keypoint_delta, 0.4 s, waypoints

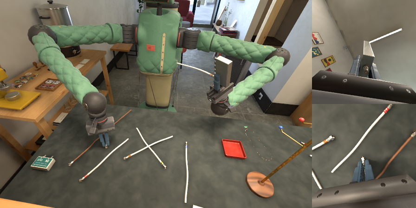R -215 588 398, 7 97 -23, -95 0 -30, 7. L 263 287 517, -34 -93 -14, 80 -36 48, 22. Camera 1407, 2 65 76, 100 -3 0

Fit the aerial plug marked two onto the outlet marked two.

R500503500515500506486500496 L500499500483509490518493511
